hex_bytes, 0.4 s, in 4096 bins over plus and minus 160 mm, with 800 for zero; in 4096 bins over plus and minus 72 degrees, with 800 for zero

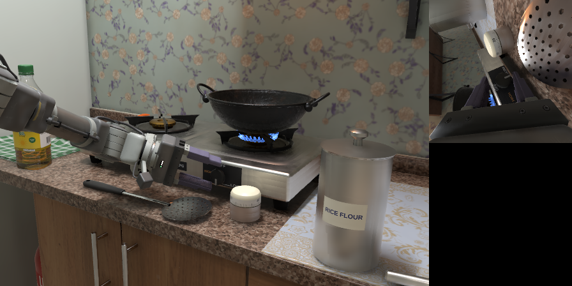R -3 290 814, 95 31 5, -31 94 11, 52. Camera 1201, 0 26 96, 100 -2 0

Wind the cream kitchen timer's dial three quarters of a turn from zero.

8C37028276AB66A58868B
